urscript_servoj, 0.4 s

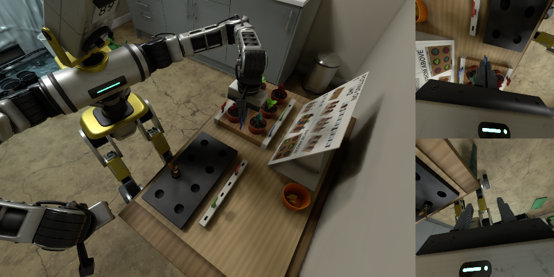R joints 119 42 -123 95 -55 90 46, 403 -220 174, -34 3 -94, -6 -100 0, 54. L joints 112 65 -96 106 -78 100 -33, 412 311 226, 1 0 -100, -96 -26 -1, 2. Torso joints 334. Base. Camera 702 -84 748, -46 38 -81, 64 77 0
servoj([2.0768, 0.7309, -2.1475, 1.6549, -0.9530, 1.5690, 0.8055]) # right
rq_move(131) # right
servoj([1.9476, 1.1340, -1.6806, 1.8463, -1.3582, 1.7412, -0.5828]) # left
rq_move(251) # left
set_torso([0.334])
set_base([0.000, 0.000, 0.0000])

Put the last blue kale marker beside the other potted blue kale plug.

servoj([2.0026, 1.4494, -1.6220, 2.0367, -1.3500, 1.8792, -0.6847]) # left
rq_move(255) # left
set_base([0.000, 0.000, 0.0003])
